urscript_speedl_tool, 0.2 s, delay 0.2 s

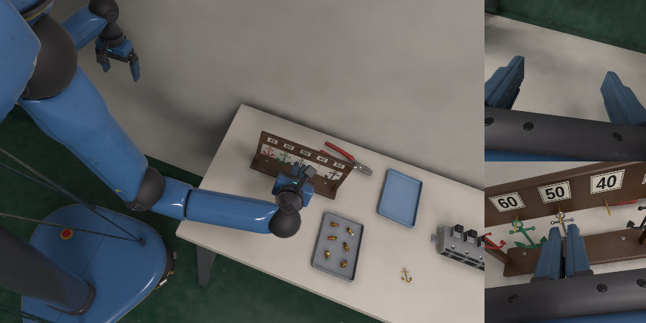R 233 793 461, 33 42 85, 93 0 -36, 9. L -311 825 810, 0 100 0, -95 0 30, 94. Base. Camera 898, 8 85 51, 100 -10 0

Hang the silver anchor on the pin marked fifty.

speedl(in_tool([-0.020, 0.002, -0.052, 0.00, 0.00, 0.00]), a=5) # right
rq_move(230) # right
speedl(in_tool([0.000, 0.000, 0.000, 0.00, 0.00, 0.00]), a=5) # left
rq_move(0) # left
set_base([0.000, 0.000, 0.00])
